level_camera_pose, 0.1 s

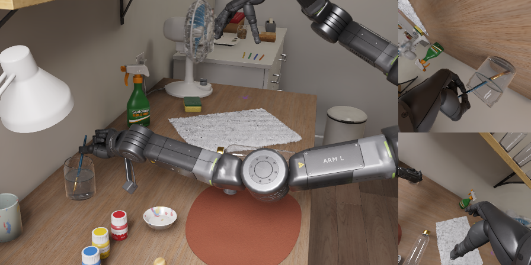R 117 265 1270, 0 100 0, -92 0 38, 96, tips 15 -12 123, 21 106 124, 4 106 125, -13 107 122, -28 104 102. L -287 528 1057, -97 13 19, -23 -41 -88, 0, tips 18 -39 105, 19 -55 107, 7 -45 63, -10 -43 56, -22 -42 51. Camera 642, 2 40 91, 100 -4 0
R529566568500600500408500538096t500500500i500500500m500500500r500500500l500500500 L428632514403513519477459412000t500500500i500500500m500500500r500500500l500500500

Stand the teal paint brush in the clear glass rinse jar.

Lt500503500i500497500
